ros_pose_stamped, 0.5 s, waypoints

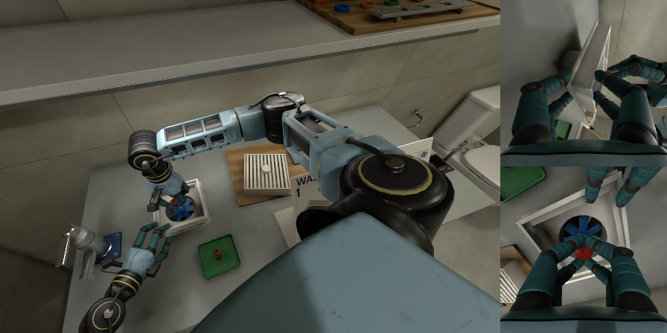R 472 -114 103, 0 0 -100, 73 68 0, 0, tips 19 -4 131, 19 8 131, -19 7 131, -19 -7 131. L 437 -33 68, 53 -77 -35, 20 -29 94, 27, tips 18 21 129, 19 -22 131, -19 -22 131, -19 21 130. Base. Head -46 52. Camera 106 -55 646, 43 -44 -79, -72 -70 0
right_pose: {position: {x: 0.4718, y: -0.1138, z: 0.1032}, orientation: {x: 0.398, y: 0.917, z: -0.001, w: 0.002}}
right_gripper: {position: 0.0000}
right_thumb: {thumb_x: 0.0192, thumb_y: -0.0043, thumb_z: 0.1312}
right_index: {index_x: 0.0186, index_y: 0.0081, index_z: 0.1314}
right_middle: {middle_x: -0.0186, middle_y: 0.0073, middle_z: 0.1306}
right_ring: {ring_x: -0.0186, ring_y: -0.0067, ring_z: 0.1305}
left_pose: {position: {x: 0.4370, y: -0.0330, z: 0.0680}, orientation: {x: 0.785, y: 0.244, z: 0.168, w: 0.544}}
left_gripper: {position: 0.0270}
left_thumb: {thumb_x: 0.0184, thumb_y: 0.0213, thumb_z: 0.1293}
left_index: {index_x: 0.0186, index_y: -0.0219, index_z: 0.1309}
left_middle: {middle_x: -0.0186, middle_y: -0.0220, middle_z: 0.1308}
left_ring: {ring_x: -0.0186, ring_y: 0.0211, ring_z: 0.1305}
base: {forward: 0.0000, left: 0.0000, turn_left: 0.000}
head: {pan: -0.801, tilt: 0.902}

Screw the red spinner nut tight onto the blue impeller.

right_pose: {position: {x: 0.4719, y: -0.1157, z: 0.1003}, orientation: {x: 0.394, y: 0.919, z: 0.002, w: 0.002}}
right_thumb: {thumb_x: 0.0187, thumb_y: 0.0003, thumb_z: 0.1291}
right_index: {index_x: 0.0186, index_y: 0.0015, index_z: 0.1281}
right_middle: {middle_x: -0.0186, middle_y: 0.0017, middle_z: 0.1286}
right_ring: {ring_x: -0.0186, ring_y: -0.0024, ring_z: 0.1288}
left_pose: {position: {x: 0.4367, y: -0.0329, z: 0.0676}, orientation: {x: 0.787, y: 0.243, z: 0.166, w: 0.542}}
left_gripper: {position: 0.0124}
left_thumb: {thumb_x: 0.0185, thumb_y: -0.0088, thumb_z: 0.1144}
left_index: {index_x: 0.0186, index_y: 0.0240, index_z: 0.0992}
left_middle: {middle_x: -0.0186, middle_y: 0.0239, middle_z: 0.0992}
left_ring: {ring_x: -0.0186, ring_y: -0.0238, ring_z: 0.1005}
base: {forward: 0.0001, left: 0.0001, turn_left: 0.000}
